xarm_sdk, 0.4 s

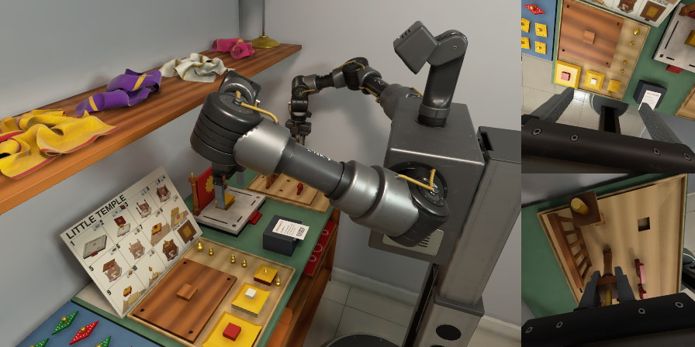R 523 -567 161, 0 0 -100, -100 5 0, 23. L 506 149 355, 0 0 -100, 0 -100 0, 110. Base. Camera 135 860 884, 32 -80 -51, -93 -37 0
right.set_servo_cartesian([523.5, -566.9, 161.4, 179.9, 0.0, -93.0])
right.set_gripper_position(179)
left.set_servo_cartesian([505.8, 148.6, 354.6, -180.0, 0.0, 0.0])
left.set_gripper_position(850)
base.move(0.0, 0.0, 0.0)

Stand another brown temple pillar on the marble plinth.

right.set_servo_cartesian([523.2, -566.6, 173.1, 180.0, -0.1, -93.0])
right.set_gripper_position(0)
left.set_servo_cartesian([505.8, 148.7, 354.6, -180.0, 0.0, 0.0])
